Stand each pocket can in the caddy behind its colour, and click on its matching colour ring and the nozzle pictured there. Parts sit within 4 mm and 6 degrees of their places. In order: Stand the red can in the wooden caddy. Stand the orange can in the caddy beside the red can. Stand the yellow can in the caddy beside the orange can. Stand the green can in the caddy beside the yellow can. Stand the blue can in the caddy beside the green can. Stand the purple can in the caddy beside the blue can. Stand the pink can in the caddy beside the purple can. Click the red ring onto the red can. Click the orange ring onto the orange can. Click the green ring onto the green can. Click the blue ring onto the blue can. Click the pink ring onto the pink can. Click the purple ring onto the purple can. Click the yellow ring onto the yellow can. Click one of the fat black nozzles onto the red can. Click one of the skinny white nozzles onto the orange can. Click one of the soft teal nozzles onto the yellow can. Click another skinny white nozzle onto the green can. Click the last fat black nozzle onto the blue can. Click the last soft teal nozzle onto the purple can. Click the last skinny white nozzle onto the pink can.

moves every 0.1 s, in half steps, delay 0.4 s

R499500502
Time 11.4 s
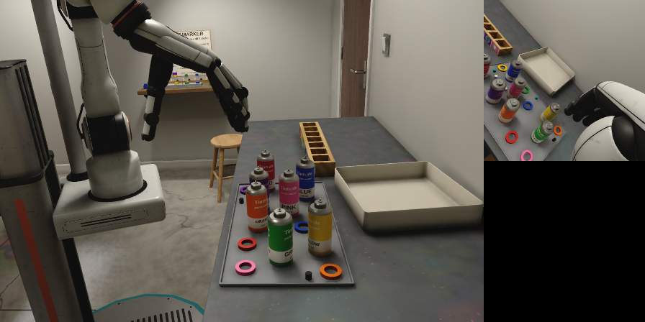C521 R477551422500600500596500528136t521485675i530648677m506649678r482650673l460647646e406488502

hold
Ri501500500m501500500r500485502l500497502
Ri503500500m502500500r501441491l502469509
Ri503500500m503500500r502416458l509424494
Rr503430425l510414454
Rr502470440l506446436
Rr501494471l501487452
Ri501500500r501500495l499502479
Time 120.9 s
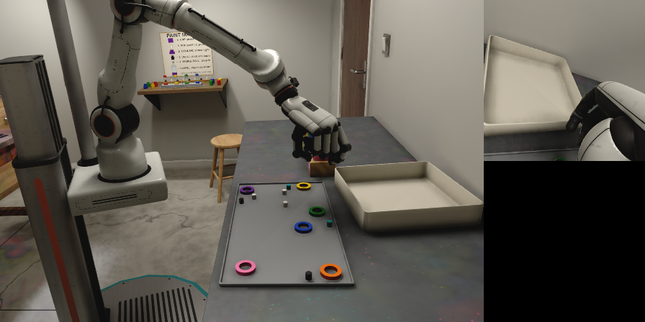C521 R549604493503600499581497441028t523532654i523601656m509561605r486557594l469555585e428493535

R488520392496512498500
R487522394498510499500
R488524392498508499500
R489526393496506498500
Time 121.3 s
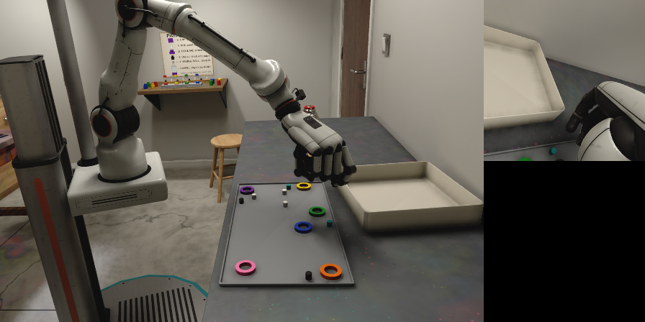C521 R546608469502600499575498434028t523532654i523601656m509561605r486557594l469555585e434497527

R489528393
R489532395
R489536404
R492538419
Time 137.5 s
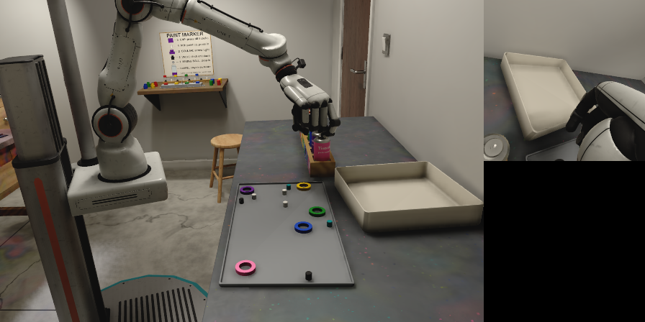C521 R550595525503600498564497423029t523531655i523602656m509562605r486557594l470555585e427492545

R487548403498522499500
R489562413498516499500
R489574421496510500500
R492582443496506500500
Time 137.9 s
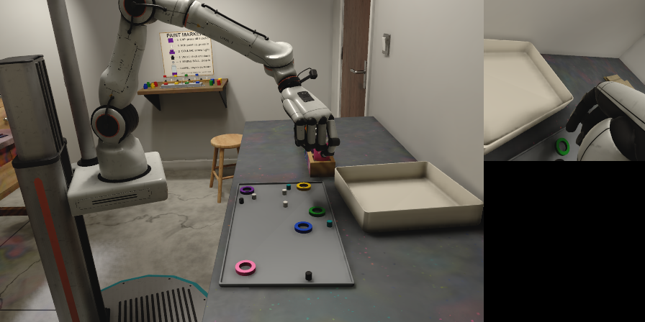C521 R547601501501600498547498412029t523531655i523602656m509562605r486557594l470555585e431494541

R494582462
R498564481
R498542495
R499518502
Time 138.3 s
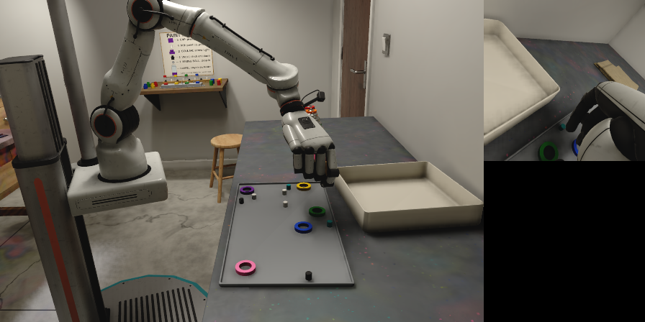C521 R544615483501600497537497407029t523531655i523602656m509562605r486557594l470555585e439498535

R501506503
hold
hold
hold
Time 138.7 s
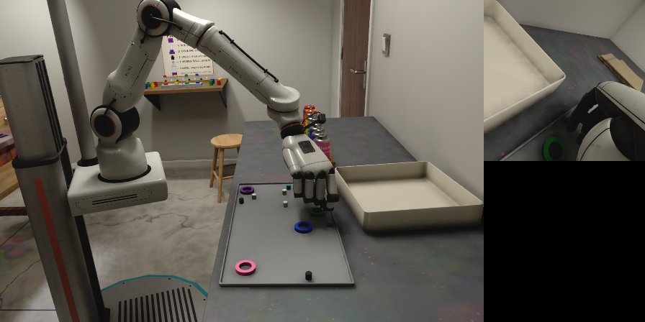C521 R544627479501600497537497407029t523531655i523602656m509562605r486557594l470555585e445502531

hold
R497498501
R498498504
hold
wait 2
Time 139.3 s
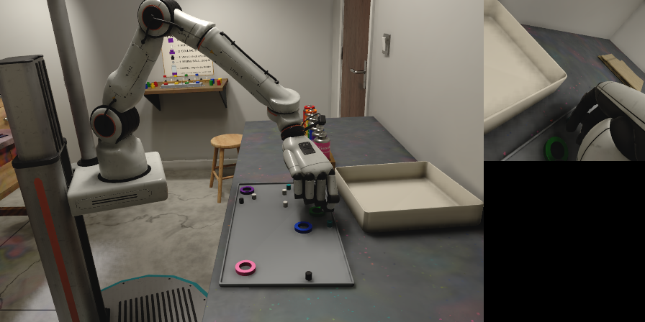C521 R544628479501600496537496407029t523531655i523602656m509562605r486557594l470555585e446503531

R497508501
R497516501
R497520501
R497516501
R497512501
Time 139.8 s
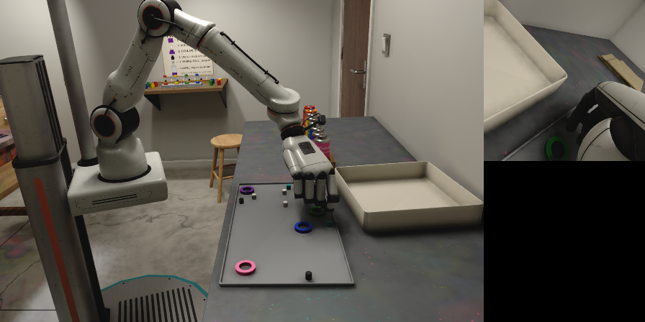C521 R544628479501600496537496407029t523531655i523602656m509562605r486557594l470555585e446503532

R497510501
R497506501
hold
hold
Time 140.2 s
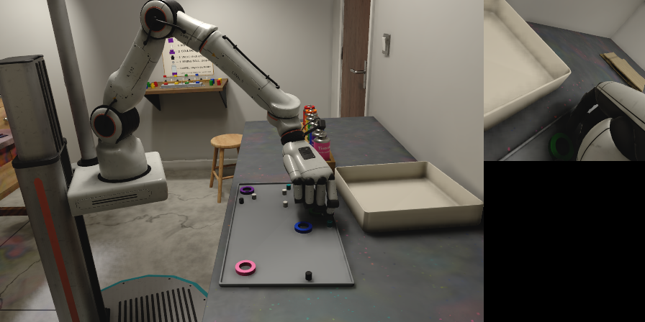C521 R544632480501600496537496407029t523531655i523602656m509562605r486557594l470555585e448504531

Rt501507500i501495500
R498502499
Ri500495500
Rt500501500i500499500
Ri500498499m500500499r500500499l500500499
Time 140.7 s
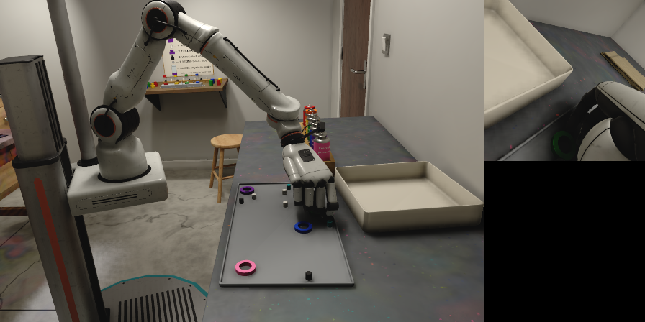C521 R544633480501600497537497407028t523532654i523602656m509562605r486557594l470555585e449505531

Rt500502499i501496498m500500496r500500496l500500496
Rm500499495l501500496
Rt500504499i500496499m500500495r500500496l501501496
Rt500504500m500500495r500500496l501501496
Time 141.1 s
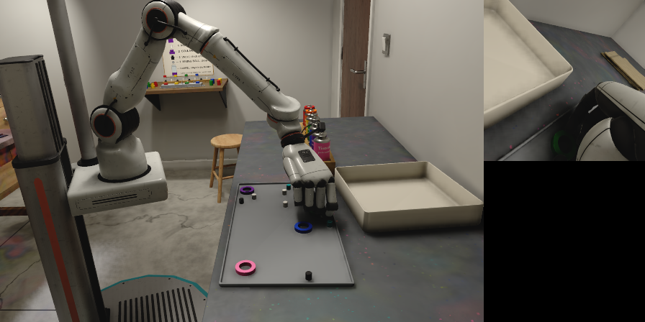C521 R544633480501600497537497407021t524537654i524597656m509562605r486557594l470555585e449505531

R497498501m500500496r500501496
R497488501m500500496r500501496l501501497
R496474503t500504499i501496499m500500496r500501496l500501497
R500452509m500500496r500501496l500501497
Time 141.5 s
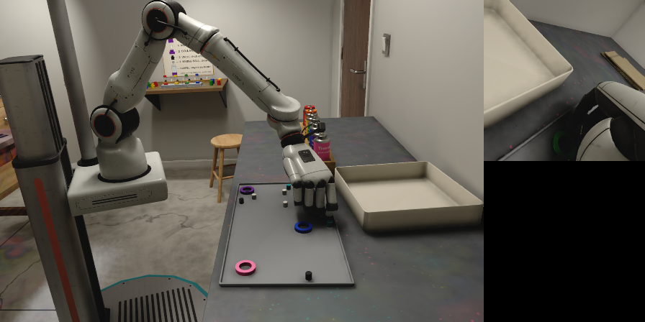C521 R544633480501600497537497407020t524537654i524596656m509561599r486557589l470556580e449505531

R501434521m500500496r500501496l500501497
R503420539500494500500
R507414559500490500500m500502498r499502498l500501498
R510418576502482501500
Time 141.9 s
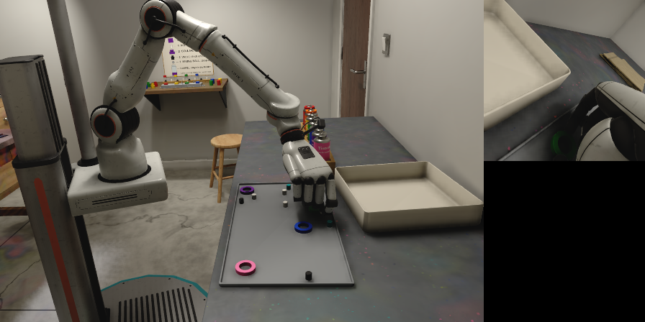C521 R544630480501600496537496407020t524538654i524596656m509562594r486558584l470557576e447504531

R513430588502474501500
R512446595502470501500m500501499r500502499l500501499
R514454600502468501500
R513460602502466501500
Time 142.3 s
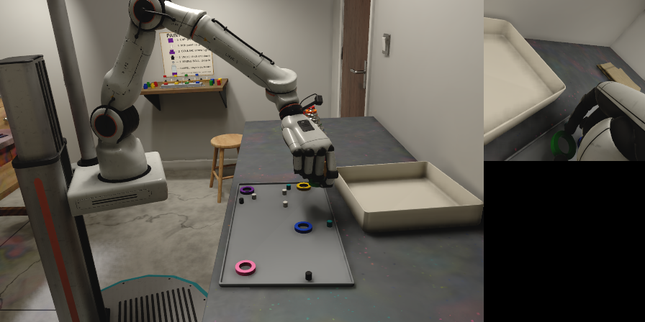C521 R546613490502600496541496409020t524538654i524596656m509563590r486559580l469559573e439498536

R514464604502462501500
R515472603502462501500
R515476603503462499500
R515480603503462499500
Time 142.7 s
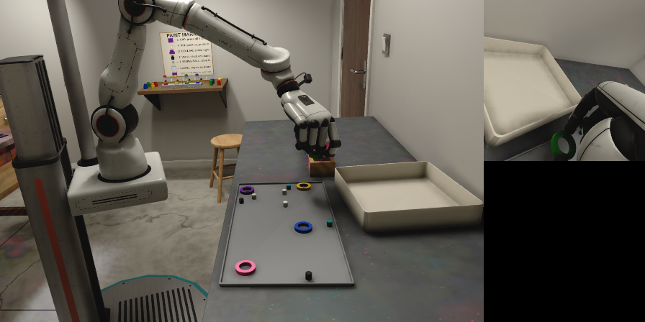C521 R549602510502600497561496421021t524538654i524596656m509564589r486561579l468560572e431494541

R514480600503462499500
R516482605503462499500
R516484605503462499500
R517486608502462501500
